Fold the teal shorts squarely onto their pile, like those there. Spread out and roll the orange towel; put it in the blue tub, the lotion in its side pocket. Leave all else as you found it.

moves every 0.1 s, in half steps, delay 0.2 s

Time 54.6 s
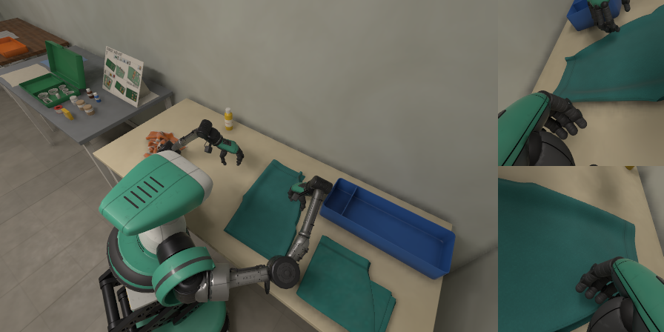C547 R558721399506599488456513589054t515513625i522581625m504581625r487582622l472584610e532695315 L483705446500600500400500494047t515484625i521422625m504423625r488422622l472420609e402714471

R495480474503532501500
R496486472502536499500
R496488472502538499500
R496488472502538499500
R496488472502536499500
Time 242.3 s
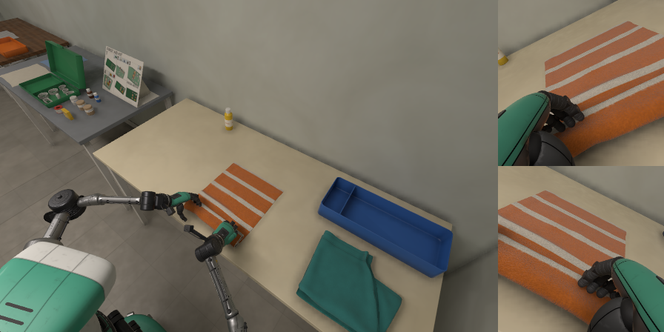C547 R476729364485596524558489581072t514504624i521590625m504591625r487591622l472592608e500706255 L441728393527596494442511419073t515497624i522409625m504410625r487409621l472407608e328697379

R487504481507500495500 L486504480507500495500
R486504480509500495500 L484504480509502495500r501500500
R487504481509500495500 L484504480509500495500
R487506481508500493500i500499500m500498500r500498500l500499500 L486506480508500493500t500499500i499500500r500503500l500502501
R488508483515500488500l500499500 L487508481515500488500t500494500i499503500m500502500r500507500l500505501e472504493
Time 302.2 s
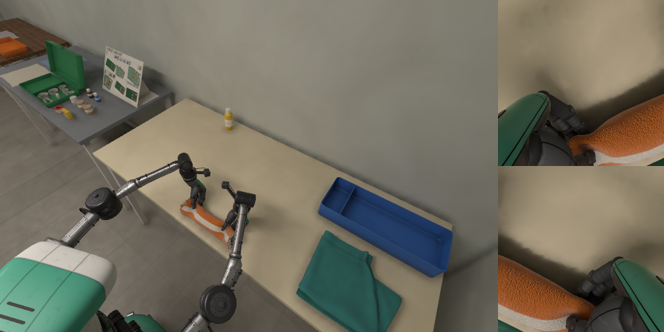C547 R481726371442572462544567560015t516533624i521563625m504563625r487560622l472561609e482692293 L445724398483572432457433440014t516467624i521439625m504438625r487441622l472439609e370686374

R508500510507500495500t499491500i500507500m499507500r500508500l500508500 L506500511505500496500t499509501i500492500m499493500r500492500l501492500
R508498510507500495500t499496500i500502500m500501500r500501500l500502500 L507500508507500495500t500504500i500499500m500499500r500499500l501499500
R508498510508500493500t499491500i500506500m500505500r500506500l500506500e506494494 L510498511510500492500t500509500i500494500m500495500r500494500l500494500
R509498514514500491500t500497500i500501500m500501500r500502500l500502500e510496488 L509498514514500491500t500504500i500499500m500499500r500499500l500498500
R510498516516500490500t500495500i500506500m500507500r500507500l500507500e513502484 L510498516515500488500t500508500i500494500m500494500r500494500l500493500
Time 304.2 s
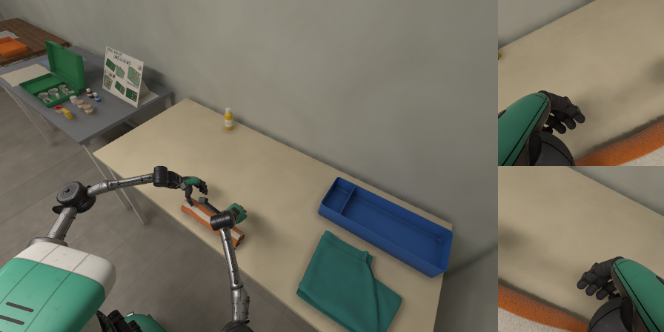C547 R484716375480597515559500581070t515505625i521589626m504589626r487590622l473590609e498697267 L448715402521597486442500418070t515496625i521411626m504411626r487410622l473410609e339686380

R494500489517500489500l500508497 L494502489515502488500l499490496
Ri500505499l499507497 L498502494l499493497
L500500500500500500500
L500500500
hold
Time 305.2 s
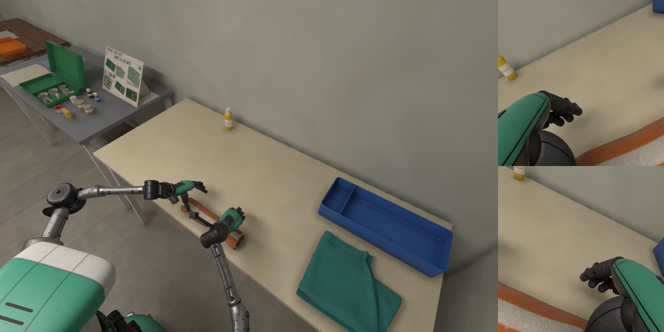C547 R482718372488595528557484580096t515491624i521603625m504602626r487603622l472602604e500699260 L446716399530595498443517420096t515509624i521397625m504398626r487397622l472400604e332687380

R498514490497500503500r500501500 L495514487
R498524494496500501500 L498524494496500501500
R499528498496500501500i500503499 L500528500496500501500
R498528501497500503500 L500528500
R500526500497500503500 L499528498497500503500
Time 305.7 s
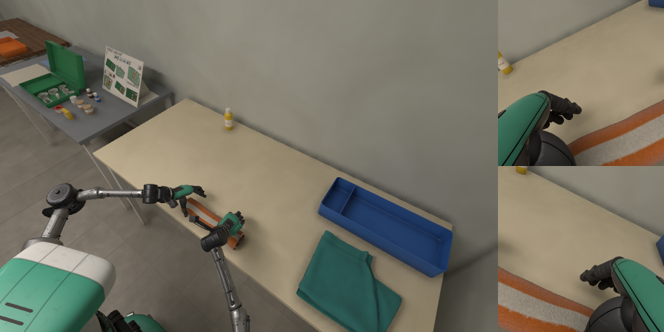C547 R481721370486596525558487581096t515488623i521602625m504605626r487606622l472603603e500700258 L445720396529596495443513419096t515511623i521396625m503395626r487395622l473399604e332688380

R499528498 L499528498
R499526498496500501500 L500526500497500503500
R500526500 L500526500
R500516500 L500516500
hold
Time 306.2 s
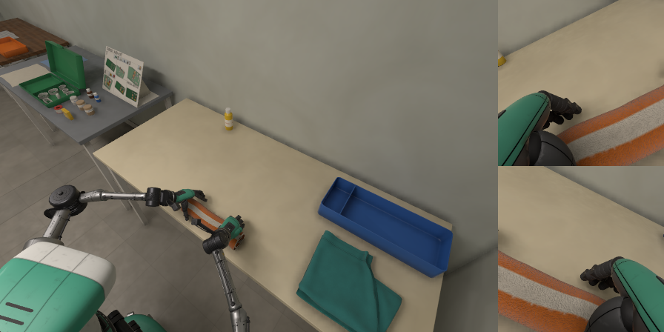C547 R481728369484596522558491581096t515488623i521603625m504605626r487606622l472603603e500703258 L445728396526596492442509419096t515511623i521396625m503395626r487395622l473399604e332691380

L499498498
Rt500502501i500499500m500498500r500497500l500499501 Lt500498501i500501501m501502500r500502500l499498499
Rt500503501m500500499
Rt500508502i500497501m500498500 Lm500502500
Rt500502501i500504499m501500500
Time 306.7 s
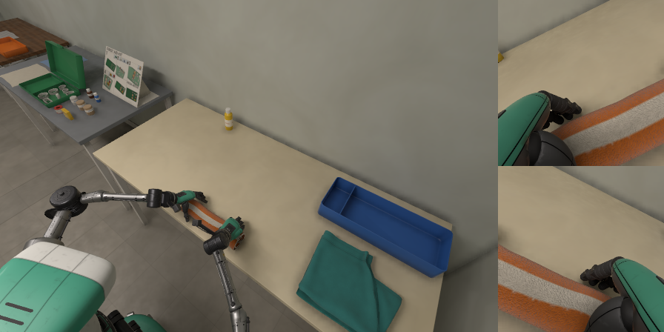C547 R481730369484596522558491581096t515489623i521600626m504604626r487604622l472602603e500703258 L445729396526596492442509419096t515510624i521397625m504396626r487396622l472399604e332691380

Rt499501500i500503499m500497500r500498500 Lt500498500i500502500m500502499r500501499l500501500
Rt499501500i500503499m500499500l500498501 Lt500497501i500503501m500501500r500502499
R498500501t500507501i500499500m500498500 Lt500492502i500505501m500502500r500502500
Rt500499500i500499500 Lt500499500i499500500
Rt500502501i500497501m500498500 Lt500502499i500499499
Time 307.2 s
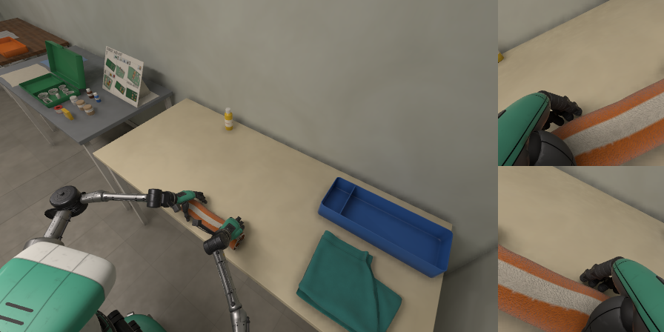C547 R481730369484596522558491581093t515494625i521602625m504602625r487601622l472601604e500703258 L445729396526596492442509419093t515507625i521400626m504398625r487398621l473403606e332691380

Rt500497499i500499500m500498500r500498500l500502499 Lt500502499i500500499m500502500r500503500l499498499
Rm500499500r500497500l500498501 Lt500499500i500501500m500501500
Rt500503500i500498500m500499500r500498500l500498501 Lt500492501i500504501m500503500
Rt500499500i500501500l500499501 Lt500499500i500501500m500502500
Rt500504501i500499500m500498500l500499500 Lm500501500
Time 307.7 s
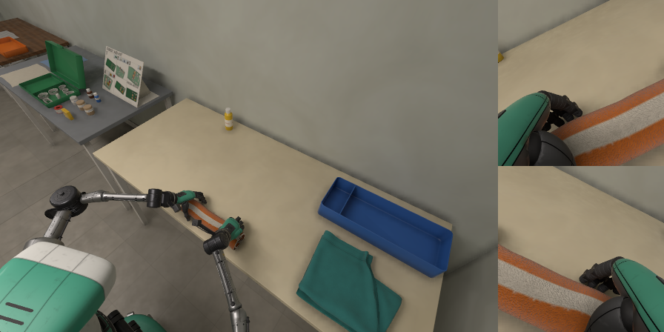C547 R481730370484596522558491581090t515495625i521599626m504600625r487599622l472600605e500703258 L445729396526596492442509419089t515505625i521401625m504400625r487402622l473403606e332691380

Rt500499499i500500499l500501500
Rt500501500i500501500m500499500l500500501
Rt500506500i500498500m500498500
Rt500501500i500497500m500497500r500497500l500499501 Lt500498500i500502500m500502500r500502500l499500500
Rt500501500i500499500m500499500 L500500500t500497501i500503501m500501500
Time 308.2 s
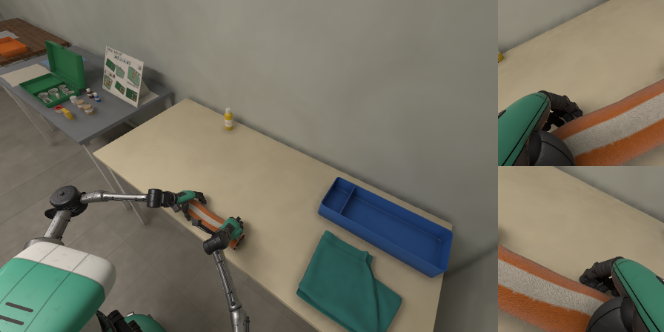C547 R481730370484596522558491581087t515497625i521600626m504598625r487599622l472598606e500703258 L445729396526596492442509419087t515504625i521402625m504402625r487402622l473404606e332691380

Rt500505500i500498500m500498500 Lt500499500i500501500m500502500l500499500
Rt500499500i500501500m500499500 Lt500498500i500502500m500501500
Rt500503500i500498500m500498500 L499500498t500494500i500504500m500502500
Rt500497499i500501499m500499500 Lt500501500i500499500m500501500
Rt500499499i500500499m500498500r500498500l500501500 Lt500501499i500501500m500502500r500503500l500501500
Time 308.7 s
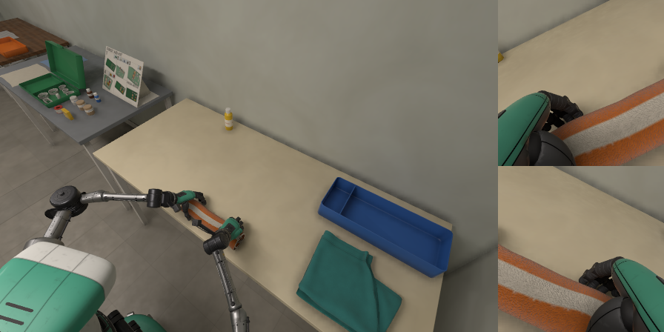C547 R481730370484596522558491581080t515501625i521596626m504595625r488596622l472597606e500703258 L445729396526596492442509419081t515501625i521406625m504404625r487404622l472404606e332691380

Rt500499500l500498501 Lt500499500i500502500m500501500l500502501
R500500500t500506501i500496501m500497500 Lt500493500i500505500m500502500
Rt500501500i500497500m500499500 Lt500499500i500499500m500501500
Rt500500499i500497500m500498500r500497500l500498501 Lt500500499i500501500m500503500r500503500
R499500498t500499500r500493500l500495502 Lt500499500i500502500m500501500r500507500l500505502
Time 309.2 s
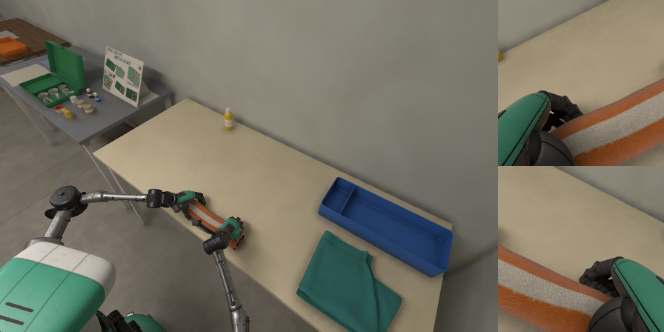C547 R481730370484596522558491581075t515503625i521594626m504592625r488594622l472595607e500703258 L445729396526596492442509419074t515496625i521409626m504406625r487406622l472405607e332692380

Rt500507500i500497500m500496500r500493500l500494502 Lt500493500i500505500m500502500l500506502
Rt500501500i500499500m500499500r500501500l500499500 Lt501500500i500499500r500499500l500501500
Rt500500499i500497500m500498500r500501500l500501500 Lt500500499i500501500m500503500r500499500l500499500
R500498500t500501500r500497500l500498500 Lt500498500i500501500m500501500r500503500l500503500
Rt500507500i500496500m500497500r500494500l500495501 Lt500492500i500505500m500501500r500505500l500505501
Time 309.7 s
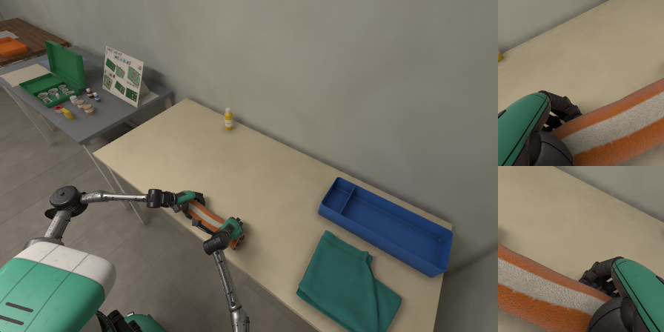C547 R481730369484596522558491581070t515505625i521590625m504590625r488590622l473590609e500703258 L445729396526596492442509419070t515495624i521410626m504409625r487411622l473409608e332691380

Rt500512500i500494500m500496500r500494500l500495500 Lt500501500i500500499m500501500r500499500l500499500
Rt500510500i500494500m500496500r500496500l500496500 Lt500501500i500501500m500503500r500499500l500499500
Rt500508500i500494500m500495500r500495500l500496500 L500498500t500497500i500501500m500501500r500503500l500504500
R500498500t500504500i500495500m500495500r500494500l500495500 Lt500490500i500504500m500501500
Rm500495500r500494500l500494500 Lt500487500i500505500m500502500
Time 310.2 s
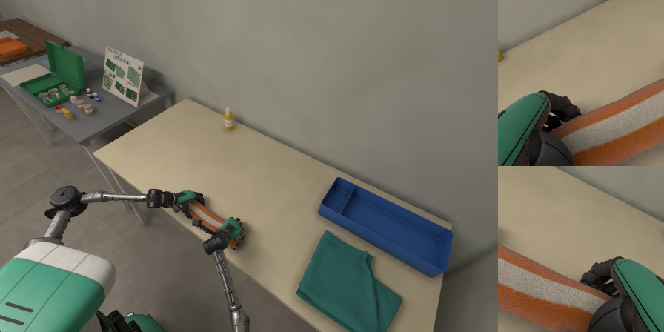C547 R481730369484596522558491581054t515515624i521583625m504585625r488582622l473584609e500703258 L445729396526596492442509419066t515493624i521413625m504412625r487413622l473411609e332691380

Lt500489499i500506500m500503500r500503500l500502500
Rt500498500m500499500r500499500l500500501 Li500505500m500504500r500504500l500503500
Rt500495500i500503500m500502500r500505500l500505500 L500498500t500497500i500504500m500504500r500506500l500505500
Rt500493500i500504500m500504500r500508500l500507500 Lm500504500r500505500l500505500
Lt500501500r500504500l500504500
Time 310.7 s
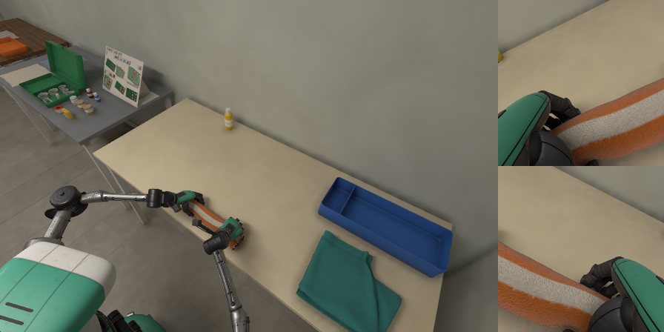C547 R481730370484596522558491581048t515516624i521579625m504580625r488577622l473579610e500703258 L445729396526596492442509419046t515479624i521421625m504415625r488419622l473418609e332691380

Rl500503500 Li500501500m500503500r500503500l500503500
Lr500503500
hold
Rt500502500i500498500m500498500r500498500l500498500 Ll500501500
R499498498t500505500m500499500r500494500l500494500 Lt500502501i500499500r500498500l500499500
Rt500510500i500495500m500498500r500494500l500494500 L499498498t500505501i500498500m500499500r500495500l500495500
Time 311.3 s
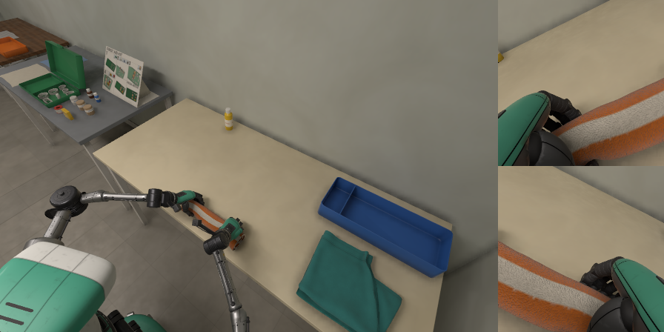C547 R481730370484596522558491581057t515510624i521583625m504583625r488584622l473585609e500703258 L445729396526596492442509419044t515480624i521422625m504420625r488426622l473424609e332691380

Rt500513499i500494500m500497500r500495500l500496500 Lt500507500i500497500r500493500l500494500
R500498500t500509499m500496500r500496500l500497500 Li500497500l500495500
Rt500504499i500496499m500496499r500495500l500495500 Lt500503500m500499500r500497500l500497500
Ri500497500m500496500r500495500l500495500 Lt500498500i500501500m499500500r500502500l500501500
R500498500t500498500i500499500m500498500r500498500l500499500 L498498501t500493500i500503500m500502500r500506500l500506500
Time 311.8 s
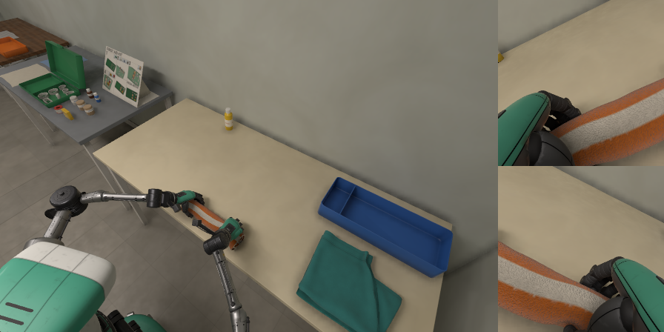C547 R481730369484596522558491581039t515523624i521576625m504578625r488576622l473577609e500703258 L445729396526596492442509419054t515487624i521419625m504419625r488419622l473417609e332691380

R500496500t500497500r500501500l500502500 L500496500t500489499i500505500m500503500
R498494501t499495501i500501500r500504500l500504500 L500494500t501488498i500506499m500504499r500504500l500504500
Rt499499501i500499500m500498500r500501500l500501500 Lt501490498i500506499m500504499r500503500l500503500
R499496498t500503500m500499500r500496500l500496500 L500496500t500492499i500506500m500504500r500504500l500504500
R501496497t501509499i500496500m500498500 L500496500i500505500m500503500r500504500l500504500
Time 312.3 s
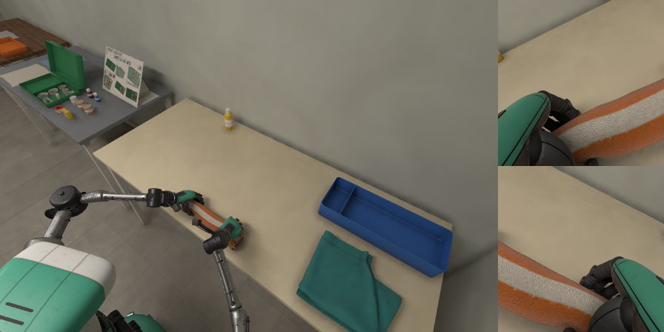C547 R481729370484596522558491581043t515518624i521576625m504576625r488576622l473578609e500703259 L445728396526596492442509419036t516475623i521425625m504423625r488425622l473423609e332691380

Rt501513497i500494499m500497499r500495500l500496500 Lt500495500i500505500m500503500r500504500l500504500
R500498500t500510498l500497500 Lt500498500m500503500r500504500l500503500
Rt500504500i500497500r500497500l500497500 Lt500499500i500503500r500504500l500503500
Rt500500501i500499500m500499500 Lt499500500i500502500m500502500l500503500
Rt500499500r500498500l500498500 Lt499501501
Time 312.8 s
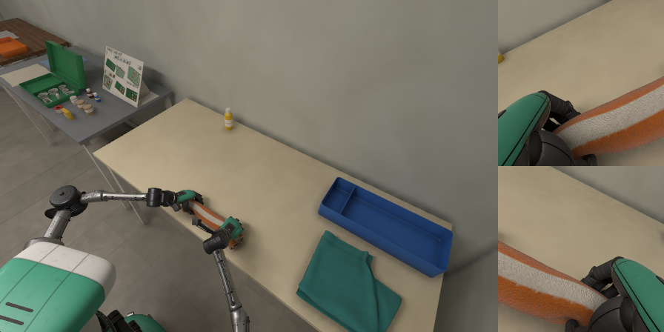C547 R481729370484596522558491581030t516527623i521571625m505573624r488570622l473571609e500703258 L445728396526596492442509419029t516473623i521428625m504428625r488431622l473429609e333691380

Rt499499500r500497500l500498500 Lr500502500
Li500501500l500501500
Rt499500500i500499500 Lr500502500l500502500
Li500502500
R500500500t500499500 Lt500499500
hold
Lm500501501r500502499
R499494498i501500500m499500500r500500499 L499492498m500501500r500501499
R499482498t499499501i500501501m499501501r500503500l500503500 L499480498t500501500i500499500m500499500r500497500l500496500
R502470499t499498501m500501501r500505500l500505500e503482501 L502468499t500503500m500498500r500493500l500493500
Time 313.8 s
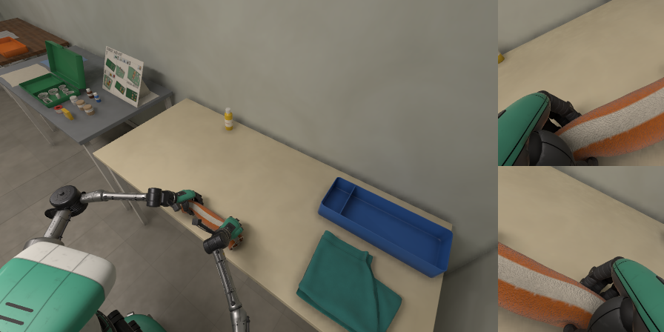C547 R481729370484596522558491581034t516523624i521571625m504572624r488567622l473569609e500703259 L445727396526596492442509419031t515476625i521429626m504430625r487434622l473433609e333691380

R502466499i500501500r500505500l500506500 L502466499t500503500i500498500m500498500r500493500l500493500
R502466499i500500499m500499500l500503500 L502466499i500500499r500496500e500482500
R502470499502500499500m500499500 L502468499502500499500r500499500e500482500
R508464499t500501499 L510464498t500500499
R520458497504500499500 L520458497503500497500
